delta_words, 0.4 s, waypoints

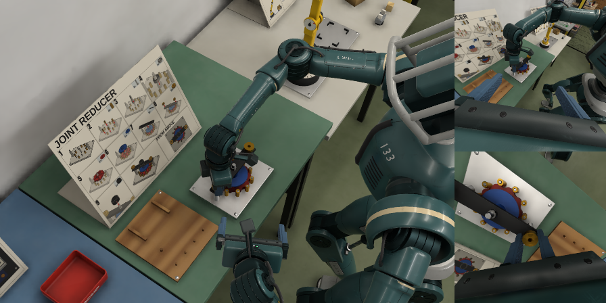R 29 1282 789, 0 100 1, 22 1 -98, 29. L 98 1041 542, 7 51 86, 99 3 -10, 110. Base. Camera 1363, 4 82 58, 100 -4 0

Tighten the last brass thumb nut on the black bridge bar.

R right 0 cw 55 tipleft 1 close 6 L right 0 B500500500
